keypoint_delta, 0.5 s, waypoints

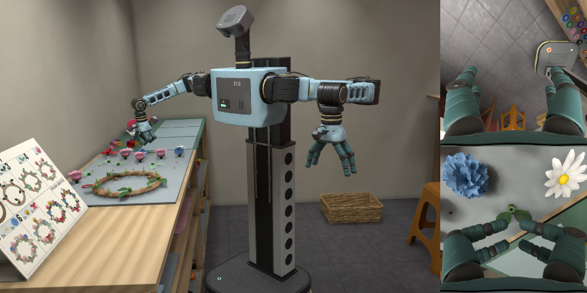R -412 460 1885, 6 99 8, -74 0 67, 14, tips 19 -15 109, 19 15 109, -19 15 109, -19 -14 109. L 318 354 1070, 0 100 0, -68 0 74, 112, tips 19 66 131, 19 -66 131, -19 -66 131, -19 66 131. Base. Camera 513, -1 25 97, 100 5 0

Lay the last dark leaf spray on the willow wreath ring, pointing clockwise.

R502518498503500497497500503t500500500i500500500m500500500r500500499 L500500500 B500500500
